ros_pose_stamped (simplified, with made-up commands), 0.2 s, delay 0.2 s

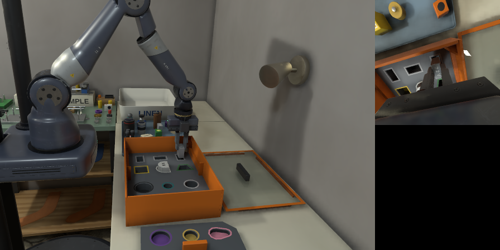R 487 61 77, 0 0 -100, 100 0 0, 19. Base. Camera 269 -869 533, 23 90 -36, 97 -22 7
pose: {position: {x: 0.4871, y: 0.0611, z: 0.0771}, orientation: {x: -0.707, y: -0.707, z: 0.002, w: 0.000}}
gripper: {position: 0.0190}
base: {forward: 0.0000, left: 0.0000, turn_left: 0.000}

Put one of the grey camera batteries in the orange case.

pose: {position: {x: 0.4871, y: 0.0607, z: 0.0674}, orientation: {x: -0.707, y: -0.707, z: 0.002, w: 0.000}}
gripper: {position: 0.0090}
